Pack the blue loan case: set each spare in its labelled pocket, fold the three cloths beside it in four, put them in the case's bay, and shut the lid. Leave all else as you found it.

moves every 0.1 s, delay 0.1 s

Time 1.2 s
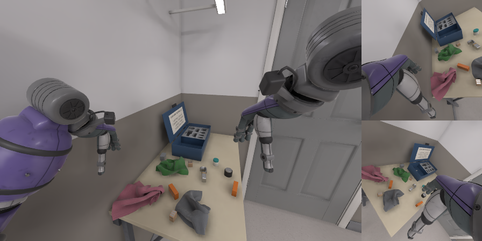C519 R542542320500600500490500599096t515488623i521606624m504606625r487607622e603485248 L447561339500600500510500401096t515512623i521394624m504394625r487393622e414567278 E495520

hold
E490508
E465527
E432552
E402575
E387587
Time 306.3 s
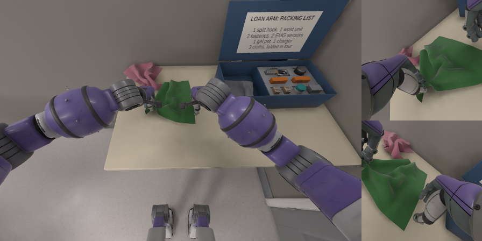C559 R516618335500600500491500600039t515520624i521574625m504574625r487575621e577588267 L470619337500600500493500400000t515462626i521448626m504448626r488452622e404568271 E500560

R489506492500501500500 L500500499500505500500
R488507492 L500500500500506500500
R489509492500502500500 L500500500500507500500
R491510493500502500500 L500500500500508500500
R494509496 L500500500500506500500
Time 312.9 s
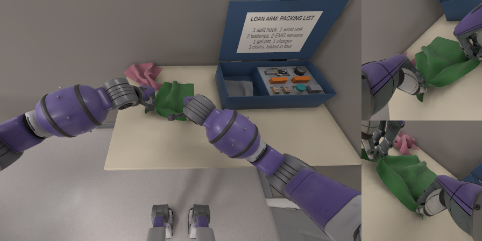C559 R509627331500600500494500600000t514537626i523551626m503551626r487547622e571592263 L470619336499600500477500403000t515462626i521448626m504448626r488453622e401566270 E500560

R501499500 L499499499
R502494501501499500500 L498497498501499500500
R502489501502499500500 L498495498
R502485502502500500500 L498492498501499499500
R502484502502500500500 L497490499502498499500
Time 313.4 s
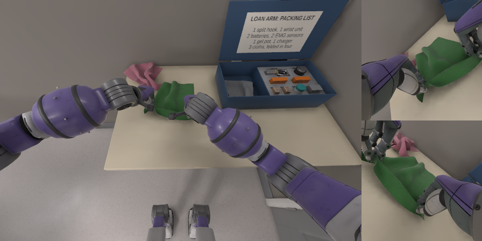C559 R509623331500600502494498600000t515537625i523551626m503552626r487547622e572592264 L469617336500600502479502402000t515462626i521447626m504448626r488453622e400565269 E500560

R503482502502500500500 L496489499502498500500e495494499
R503480502502500500500 L497488499503498500500e495493500
R503478503503500500500 L497485499504498500500
R503476503505499500500t501520492 L496482499505497499500
R503473503506499500500 L496478500505497499500
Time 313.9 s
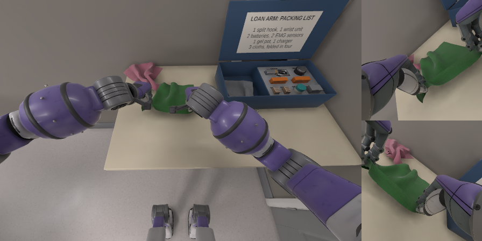C559 R511612333499600508493492599000t516540625i523552626m504550626r487547622e573590266 L468609335501600508483508402000t515462626i521447626m504448626r488453622e397562268 E500560

R504471503506500500500i497488495 L496475500505497499500
R505470504505500500500e505492510 L495473501505497500500
R505470504505500500500 L495473501505497500500
R505471503505500500500 L495473501506497500500
R505471502505500500500 L495473500506497500500
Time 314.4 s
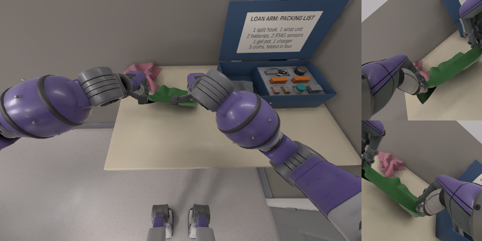C559 R511596334498598518492482598000t517540625i523554627m504549625r487547622e574587270 L467596335502598518487518402000t516461626i521447626m504448626r488453622e395559268 E500560

R505471502505500499500 L495472500505497500500
R505471503506500499500 L495472501505498500500
R505472503506500500500 L495473501505498500500e496489502
R505472502505501500500 L495472501506497500500e496489503
R504472502505501500500 L496472501506497500500
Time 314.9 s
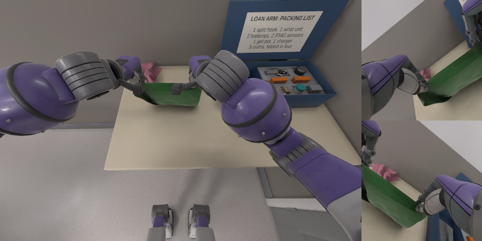C559 R512581336497596527492472596000t517541625i523554627m504548625r487547622e574583276 L467581335503596528491528404000t517461625i521446627m504448626r488453622e394555269 E500560

R504471502506501500500 L496471501506498500500
R504473502505501500500e501489512 L496473501505498501500
R504475502505500499500 L496474501504498501500
R504481502504500499500 L496480501503498500500
R504486501503501500500 L496485501503498500500
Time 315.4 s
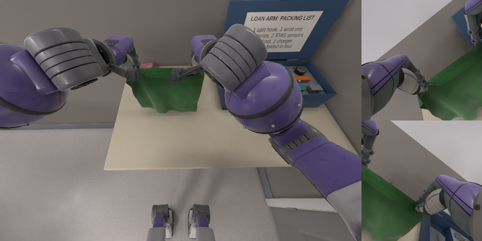C559 R512567337497593536491464593000t518541625i523555627m504548625r487547622e573579281 L466567336503593536494536407000t517461625i521446627m504448626r488453622e394552272 E500560

R503492501 L496492501
L496497501
R504500501 L496499501
hold
hold
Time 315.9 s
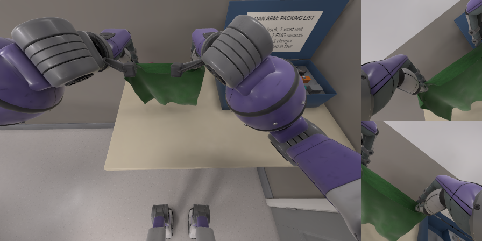C559 R512565337496593537492462592000t518541625i523555627m504548625r487547622e572578282 L466565336502593537494537407000t517461625i521446627m504448626r488453622e394551273 E500560

hold
hold
hold
hold
hold
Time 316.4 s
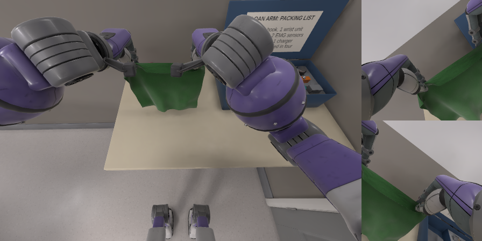C559 R512565337496593537492462592000t518541625i523555627m504548625r487547622e572578282 L466565336502593537494537407000t517461625i521446627m504448626r488453622e394551273 E500560

hold
hold
hold
hold
hold
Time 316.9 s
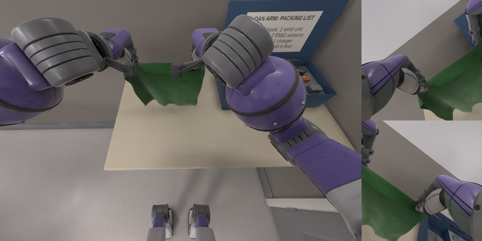C559 R512565337496593537492462592000t518541625i523555627m504548625r487547622e572578282 L466565336502593537494537407000t517461625i521446627m504448626r488453622e394551273 E500560

hold
hold
hold
hold
hold
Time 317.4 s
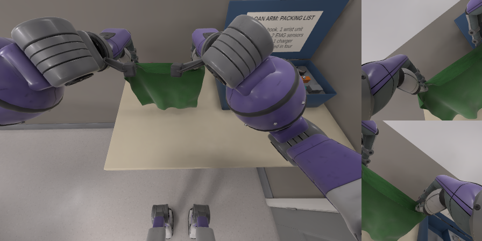C559 R512565337496593537492462592000t518541625i523555627m504548625r487547622e572578282 L466565336502593537494537407000t517461625i521446627m504448626r488453622e394551273 E500560

hold
hold
hold
hold
hold
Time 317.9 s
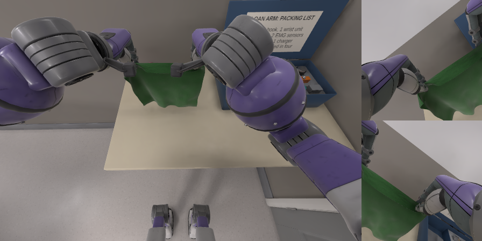C559 R512565337496593537492462592000t518541625i523555627m504548625r487547622e572578282 L466565336502593537494537407000t517461625i521446627m504448626r488453622e394551273 E500560

hold
hold
hold
R501501501 L499500501
R499501501 L501500501
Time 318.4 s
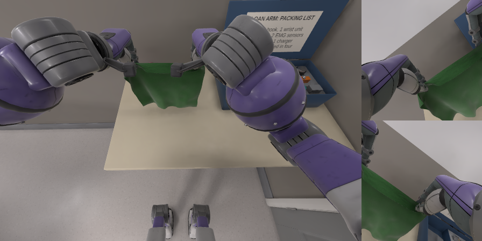C559 R512565337496593537492463592000t518541625i523555627m504548625r487547622e572578282 L467565336502593537494537407000t517461625i521446627m504448626r488453622e395551273 E500560

R499500501
hold
hold
hold
hold
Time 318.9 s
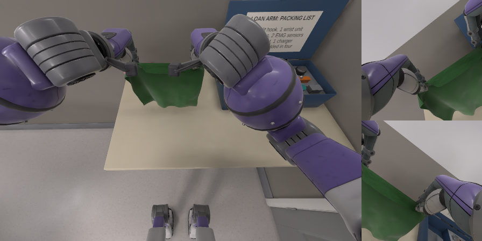C559 R512565337497593537492463592000t518541625i522555627m504548625r487547622e571578283 L467565336502593537495537407000t517461625i521446627m504448626r488453622e395551273 E500560

hold
hold
hold
hold
hold
hold
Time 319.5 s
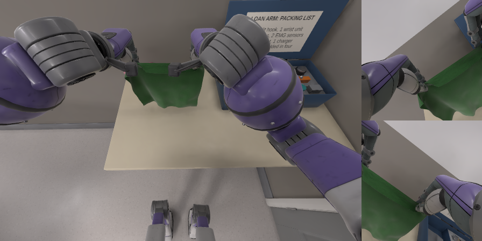C559 R512565337497593537492463592000t518541625i522555627m504548625r487547622e571578283 L467565336502593537495537407000t517461625i521446627m504448626r488453622e395551273 E500560

hold
B496500500
B485500500
B470500501
B460500502
B460500502
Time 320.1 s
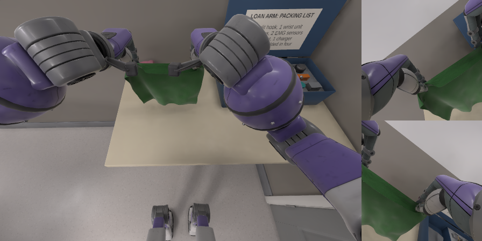C560 R512565337497593537492463593000t518541625i522555627m504548625r487547622e571578279 L467565336502593537495537407000t517461625i521446627m504448626r488453622e395551270 E500560

B473500501
hold
hold
hold
hold
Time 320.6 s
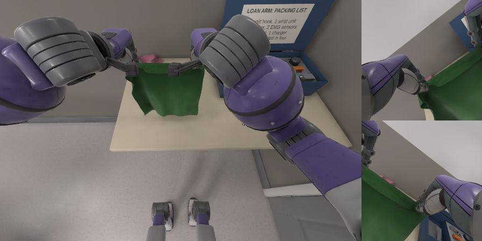C560 R512565337497593537492463592000t518541625i522555627m504548625r487547622e571578282 L467565336502593537495537407000t517461625i521446627m504448626r488453622e395551273 E500560

hold
hold
hold
L500500501
R500500500
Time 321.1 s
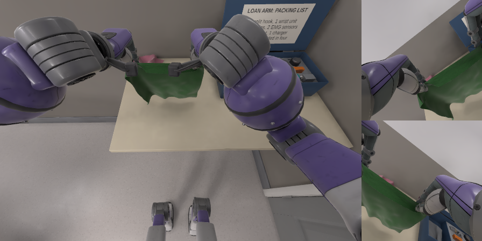C559 R512565337497593537492463592000t518541625i522555627m504548625r487547622e571578282 L467565336502593537495537407000t517461625i521446627m504448626r488453622e395551273 E500560

hold
R500500500
hold
hold
hold
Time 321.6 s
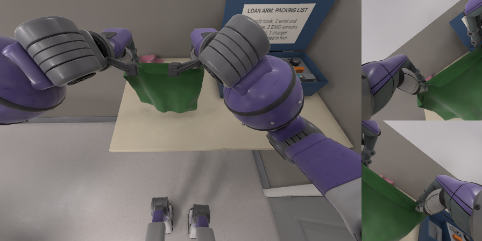C559 R512565337497593537492463592000t518541625i522555627m504548625r487547622e571578283 L467565336502593537495537407000t517461625i521446627m504448626r488453622e395551274 E500560

hold
hold
hold
hold
hold
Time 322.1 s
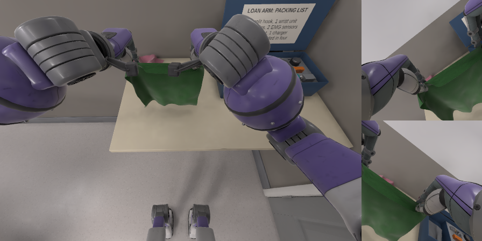C559 R512565337497593537492463592000t518541625i522555627m504548625r487547622e571578283 L467565336502593537495537407000t517461625i521446627m504448626r488453622e395551274 E500560

hold
hold
hold
hold
hold
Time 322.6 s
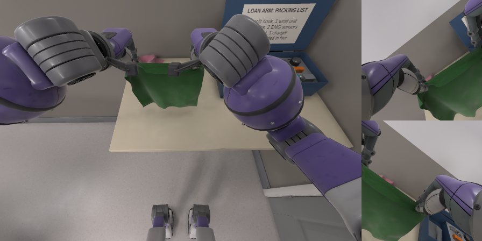C559 R512565337497593537492463592000t518541625i522555627m504548625r487547622e571578283 L467565336502593537495537407000t517461625i521446627m504448626r488453622e395551274 E500560

hold
hold
hold
hold
hold
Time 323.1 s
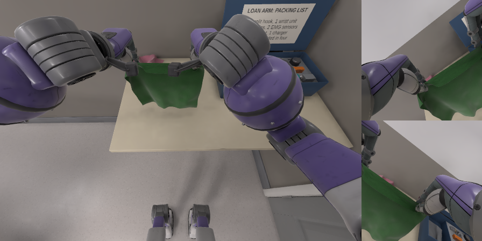C559 R512565337497593537492463592000t518541625i522555627m504548625r487547622e571578283 L467565336502593537495537407000t517461625i521446627m504448626r488453622e395551274 E500560

hold
hold
hold
hold
hold
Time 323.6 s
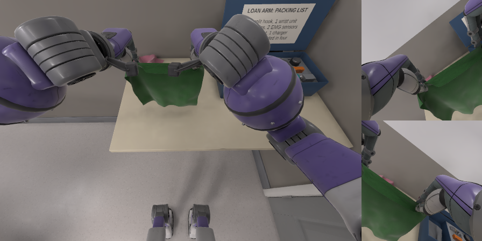C559 R512565337497593537492463592000t518541625i522555627m504548625r487547622e571578283 L467565336502593537495537407000t517461625i521446627m504448626r488453622e395551274 E500560

hold
hold
hold
hold
hold
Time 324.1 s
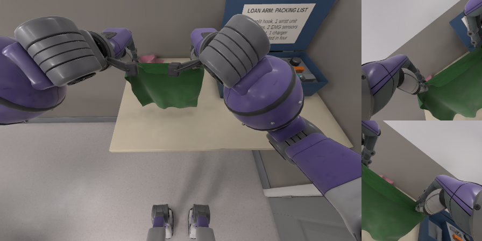C559 R512565337497593537492463592000t518541625i522555627m504548625r487547622e571578283 L467565336502593537495537407000t517461625i521446627m504448626r488453622e395551274 E500560

hold
hold
hold
hold
hold
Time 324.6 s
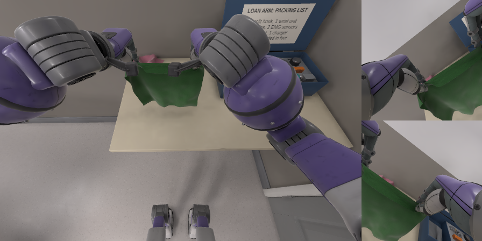C559 R512565337497593537492463592000t518541625i522555627m504548625r487547622e571578283 L467565336502593537495537407000t517461625i521446627m504448626r488453622e395551274 E500560

hold
hold
hold
hold
hold
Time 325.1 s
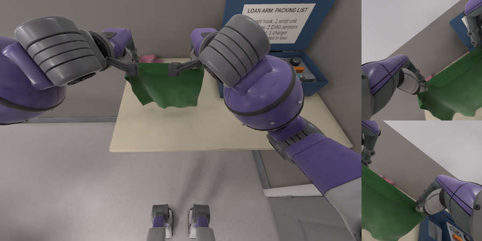C559 R512565337497593537492463592000t518541625i522555627m504548625r487547622e571578283 L467565336502593537495537407000t517461625i521446627m504448626r488453622e395551274 E500560

hold
hold
hold
hold
R500503500 L500503500
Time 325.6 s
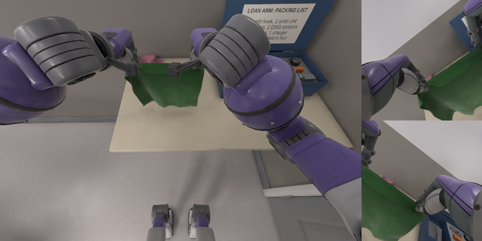C559 R512565337497593537492463592000t518541625i522555627m504548625r487547622e571578283 L467565336502593537495537407000t517461625i521446627m504448626r488453622e395551274 E500560

R501506501 L501507501
R501510502 L502510502
R501512502 L502512503500501500500
R501513503500501500500 L501513505
R501512505 L501512506
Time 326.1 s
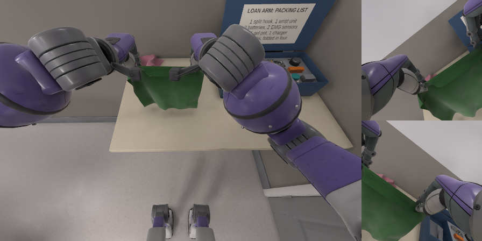C559 R512569337497593537493463592000t518541625i522555627m504548625r487547622e573580280 L468569337502593537494537407000t517461625i521446627m504448626r488453622e395554272 E500560

R500511508 L501511508
R500509509499500500500 L500510509499500500500
R500508511 L500509512
R500508514499500500500 L500507514499500500500
R500508516499500500500 L500507516
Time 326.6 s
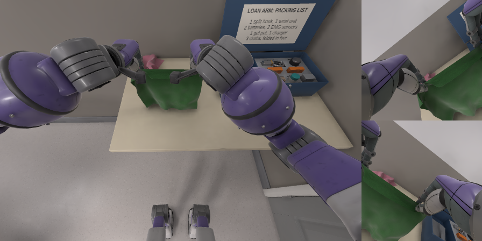C559 R512574342498593536493464593000t518541625i522555627m504548625r487547622e573581279 L468575342502593536494536407000t517461625i521446627m504448626r488453622e397556273 E500560

R500507517499500500500 L500507517499500500500
R500507516499500500500 L500507516
R500507516499500500500 L500507515499500500500
R500509516499500500500 L500509515498500500500e504499505
R501510515498500500500 L500510515
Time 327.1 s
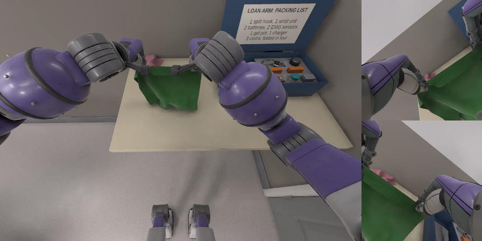C559 R512579351498594534493466594000t518541625i522555627m504548625r487547622e572580280 L468579351502594534494534406000t517461625i521446627m504448626r488453622e400557276 E500560

R501511514497500500500 L500511515498500500500
R500511514497500500500 L500512515497500500500
R500512515498500500500e499496505 L499512515497500500500
R500513515498500500500 L500512514497500500500
R500514515497500500500 L500513515497500500500
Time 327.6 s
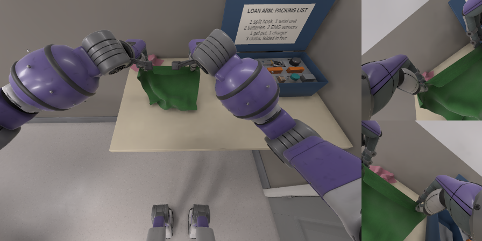C559 R512585359498596529493471595000t518541625i522555627m504548625r487547622e571579282 L468585358502596529494529405000t517461625i521446627m504448626r488453622e404558279 E500560

R500513515497500500500 L500514515498500500500
R501514515497500500500 L500515515498500500500
R501515514 L499515514497500500500
R500516515498500500500 L500515515497500500500
R500516515497500500500 L500516515497500500500
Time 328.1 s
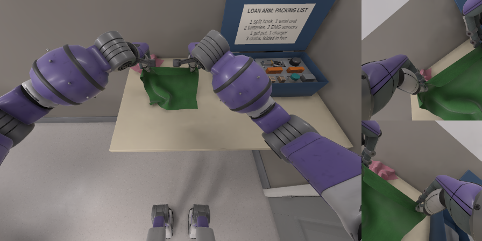C559 R512593366498597524493475597000t518541625i522555627m504548625r487547622e567578284 L468593366502597524494524403000t517461625i521446627m504448626r488453622e408560282 E500560

R500516515497500500500 L500517515498500500500
R500517515497500500500 L500517514498500501500
R500517514 L500517513497500501500e509500507
R501515512498500500500 L500515513498500500500e509499507
R500513510 L499512511498500500500
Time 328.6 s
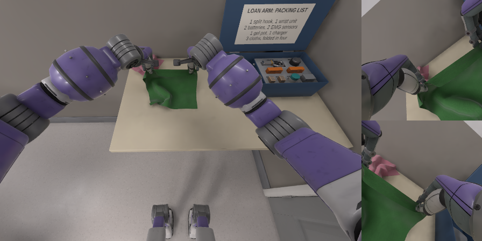C559 R512602374499598519493481598000t518541625i522555627m504548625r487547622e563577286 L468602374501598519493519402000t517461625i521446627m504448626r488453622e414561286 E500560

R500509507499500500500 L499508508
R500505504 L500505504
hold
hold
hold
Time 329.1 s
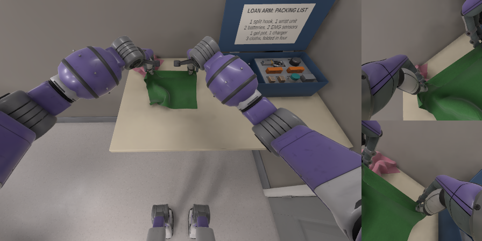C559 R512605377499598518493482598000t518541625i522555627m504548625r487547622e562576287 L468605376501598518493518402000t517461625i521446627m504448626r488453622e416561287 E500560

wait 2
R501496497 L500496497
R500492494501499500500 L499492494501499500500
R500488490502499500500 L499487491502498500500
R500484488502499500500 L499484488502498500500
R500482486502499500500 L499482486502499500500
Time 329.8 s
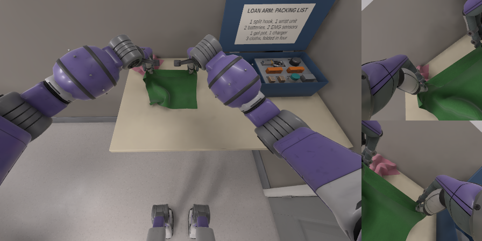C559 R512600373498598520492480598000t518541625i522555627m504548625r487547622e564577286 L468600373501598520495520402000t517461625i521446627m504448626r488453622e413561285 E500560

R499481485502499500500 L499481485503499500500
R499481485503499500500 L499481485503498500500
R498481485503499500500e508499499 L498481485502498500500
R498482485502499500500 L498482485502498500500
R498482486502499500500 L498482485503498500500
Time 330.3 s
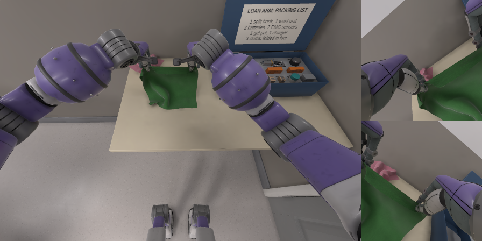C559 R511590365498597525490475596000t518541625i522555627m504548625r487547622e569577284 L467589365500597525499525403000t517461625i521446627m504448626r488453622e407559282 E500560

R498482486502499500500 L498483485503498500500e491493496
R498482485503499500500 L497482486502498500500
R497482485 L497481486502498500500
R497482485502499501500 L496481485502498500500
R496481485502499501500 L495481485502498500500
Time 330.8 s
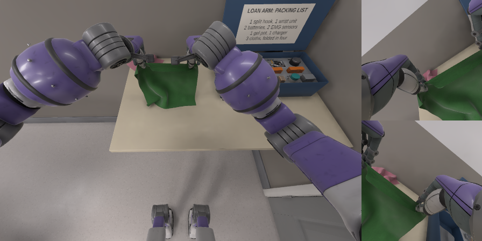C559 R510580357496596529489470595000t518541625i522555627m504548625r487547622e570577284 L465580357499595530502530405000t517461625i521446627m504448626r488453622e403556279 E500560

R495481485502499500500 L495481485502498500500
R494481485502499500500 L494482485502498500500
R493482485502499500500 L493482485502498500500
R493484486502499500500 L493485485502499500500
R493487487502499500500 L493487486502499500500
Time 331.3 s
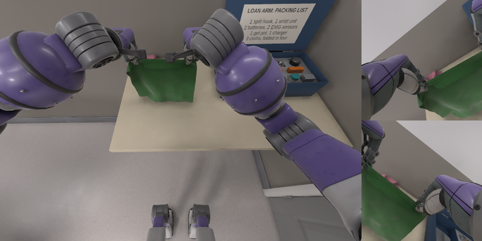C559 R506570349495594533487466593000t518541625i522555627m504548625r487547622e568576285 L462570349498594534505534406000t517461625i521446627m504448626r488453622e399554276 E500560

R493491488502499500500 L493491488502498500500
R492493488 L493493489
R492495489501500500500 L492495489501498501500
R492496490501500500500e496499502 L491496490
R491497490e496499503 L491497490
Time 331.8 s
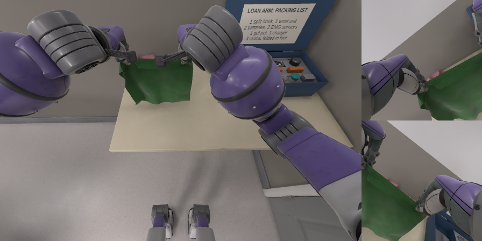C559 R502567343495593536487464592000t518541625i522555627m504548625r487547622e566577286 L458566343497593536508537407000t517461625i521446627m504448626r488453622e395552273 E500560

R491497491 L491497491500499500500
R490498491 L490498491
R490498492501500500500 L490498492501499500500e489492489
R490498493 L490499493501499500500
R491499494 L490499494500499500500
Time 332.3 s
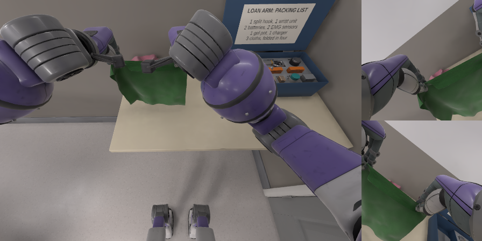C559 R497565339495593537487463592000t518541625i522555627m504548625r487547622e561576287 L453565339496593537509538408000t517461625i521446627m504448626r488453622e390549267 E500560

R492500495 L492500495
R494500497 L494500497500499500500
R497500498
hold
hold
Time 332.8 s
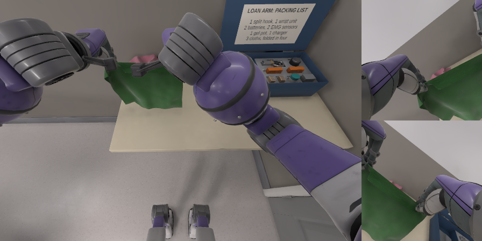C559 R495565337495593537487463592000t518541625i522555627m504548625r487547622e559577287 L450565337496593537510537408000t517461625i521446627m504448626r488453622e388548265 E500560

hold
hold
hold
hold
hold
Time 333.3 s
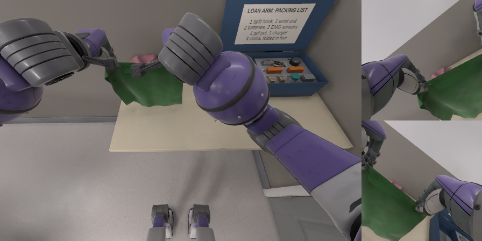C559 R495565337495593537487463592000t518541625i522555627m504548625r487547622e559577287 L450565337496593537510537408000t517461625i521446627m504448626r488453622e388548265 E500560

hold
hold
hold
hold
hold
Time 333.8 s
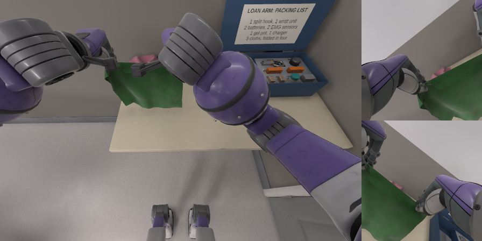C559 R495565337495593537487463592000t518541625i522555627m504548625r487547622e559577287 L450565337496593537510537408000t517461625i521446627m504448626r488453622e388548265 E500560

hold
hold
hold
hold
hold
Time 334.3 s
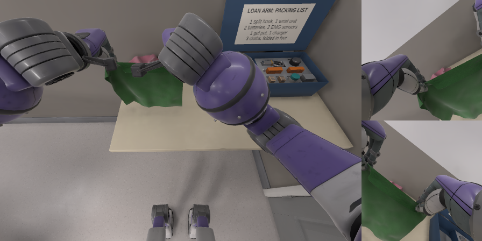C559 R495565337495593537487463592000t518541625i522555627m504548625r487547622e559577287 L450565337496593537510537408000t517461625i521446627m504448626r488453622e388548265 E500560

hold
hold
hold
hold
hold
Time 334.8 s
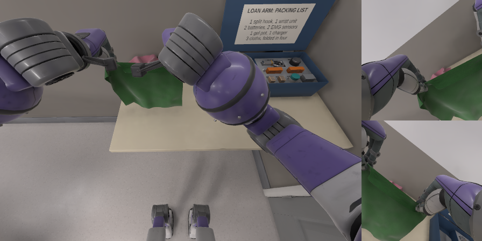C559 R495565337495593537487463592000t518541625i522555627m504548625r487547622e559577287 L450565337496593537510537408000t517461625i521446627m504448626r488453622e388548265 E500560

hold
hold
hold
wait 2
R500501500 L499502500
R500503500 L499506500
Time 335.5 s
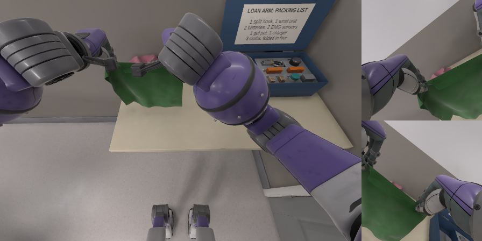C559 R495565337495593537487463592000t518541625i522555627m504548625r487547622e559577287 L450565337496593537510537408000t517461625i521446627m504448626r488453622e388548265 E500560

R501505501 L500510500
R501506501 L501512500
R502506501 L502512500
R502506501 L502513501
R502506501 L502512501
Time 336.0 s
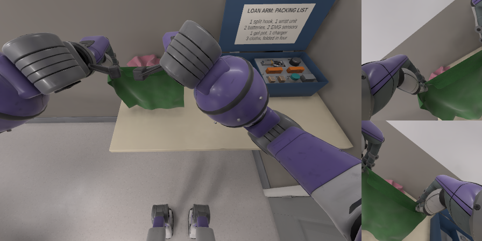C559 R495568338495593537487463592000t518541625i522555627m504548625r487547622e560578286 L451571337496593537510537408000t517461625i521446627m504448626r488453622e388550264 E500560

R502507501 L502512501
R502506501 L502510502
R503505502 L503509502
R504505503 L504508503
R505506504 L505507504
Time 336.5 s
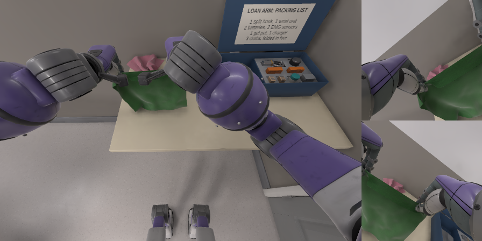C559 R496571338495593537487463592000t518541625i522555627m504548625r487547622e562579284 L452576338496593537510537408000t517461625i521446627m504448626r488453622e390553264 E500560

R506505505 L506506505500501500500
R508505506500501500500 L507506506
R509505508 L508505508
R510504509499501500500 L509504509499500500500
R510504509 L510504509
